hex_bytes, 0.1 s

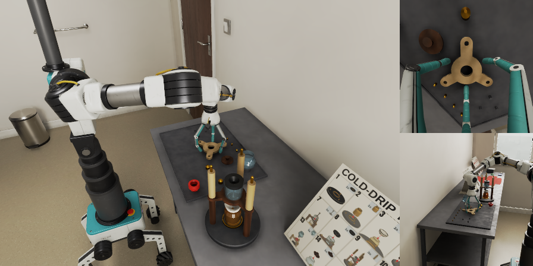R 19 706 896, -1 100 0, -77 -1 64, 92, tips 0 -53 199, 45 26 199, -46 26 200. Base. Camera 1497, -3 57 82, 100 5 0

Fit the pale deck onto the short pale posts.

8008008008008008007D98008267FF7E97E48018137F1801800800800
